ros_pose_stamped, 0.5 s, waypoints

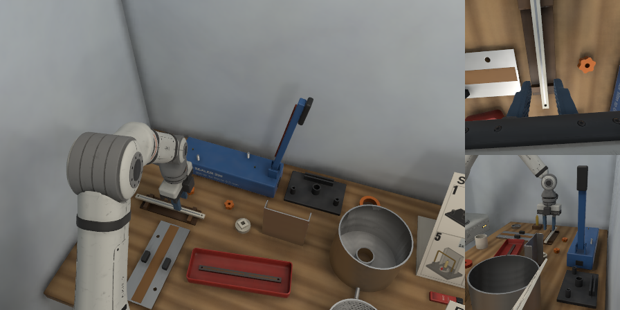R 564 69 72, -1 -1 -100, 100 -5 -1, 32. Camera -16 -270 1062, 61 19 -77, 29 -96 -1
pose: {position: {x: 0.5641, y: 0.0687, z: 0.0715}, orientation: {x: 0.726, y: 0.688, z: -0.004, w: 0.000}}
gripper: {position: 0.0319}

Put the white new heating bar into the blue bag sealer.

pose: {position: {x: 0.5640, y: 0.0706, z: 0.0333}, orientation: {x: 0.726, y: 0.688, z: -0.002, w: 0.001}}
